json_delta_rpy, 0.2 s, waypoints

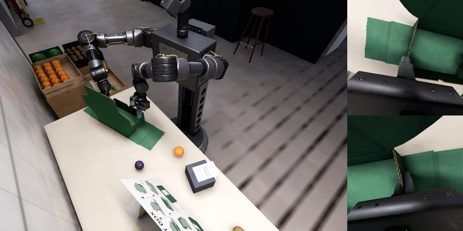R 548 -241 19, 35 7 -93, 21 -98 0, 2. L 450 13 108, 25 3 -97, 14 -99 0, 0. Base. Camera 849 628 921, -50 -43 -75, -66 75 1

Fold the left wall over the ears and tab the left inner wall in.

{"right": {"position": {"x": 2.4, "y": 0.0, "z": -10.4}, "rotation": {"roll": 0.3, "pitch": -2.8, "yaw": -0.1}, "grip": 0.00}, "left": {"position": {"x": 11.7, "y": 136.5, "z": -15.0}, "rotation": {"roll": -7.6, "pitch": -2.0, "yaw": -0.7}}, "base": {"forward": 0.1, "left": 0.0, "turn_left": 0.1}}
